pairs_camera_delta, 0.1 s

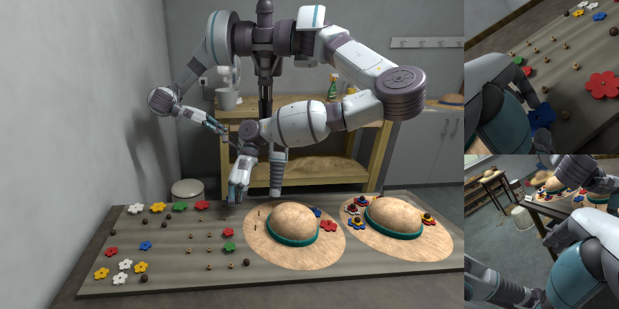R -83 -126 1098, 58 34 74, 65 35 -67, 119, tips 21 -14 152, 30 130 154, 6 130 155. L 6 168 845, -13 91 39, 15 -37 92, 19, tips 25 -31 133, 26 -85 134, 9 -55 83. Base. Camera 541, -1 -91 -41

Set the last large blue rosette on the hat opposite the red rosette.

R: position x=+0 y=+0 z=+0 thumb thumb_x=+0 thumb_y=+0 thumb_z=+0 | L: position x=+0 y=+0 z=+0 grip=-1 thumb thumb_x=+0 thumb_y=-1 thumb_z=+0 index index_x=+0 index_y=+0 index_z=+0 middle middle_x=+0 middle_y=+0 middle_z=+6 | base forward=+0 left=+0 turn_left=+0.0
